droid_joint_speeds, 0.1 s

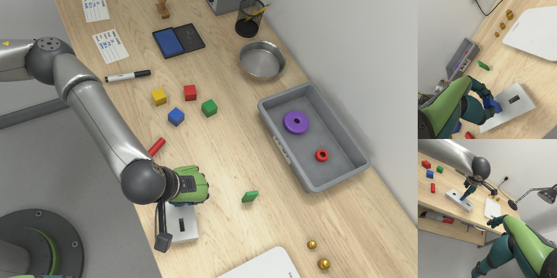R joints 76 23 -58 111 56 -96 48, 513 0 236, 0 0 -100, 90 43 0, 96, tips 15 -12 123, 24 105 124, 6 106 125, -10 40 66, -21 39 60. L joints 76 32 -74 74 -134 90 -116, 677 254 86, -18 6 -98, -86 -49 13, 15, tips 15 -30 124, 24 -59 126, 6 -61 125, -10 -43 56, -22 -42 51. Camera 720 47 814, -4 46 -89, 96 26 10

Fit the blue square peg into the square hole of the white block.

[0.00, 0.00, 0.00, 0.00, 0.00, 0.00, 0.00, 0.00, 0.000, 0.000, 0.000, 0.000, 0.000, 0.000, 0.000, 0.000, 0.000, 0.000, 0.000, 0.000, 0.000, 0.000, 0.000, -0.17, 0.30, 0.04, 0.51, -0.21, -0.29, 0.38, 0.99, 0.000, 0.000, 0.000, 0.000, 0.000, 0.000, 0.000, 0.000, 0.000, 0.000, 0.000, 0.000, 0.000, 0.000, 0.000]
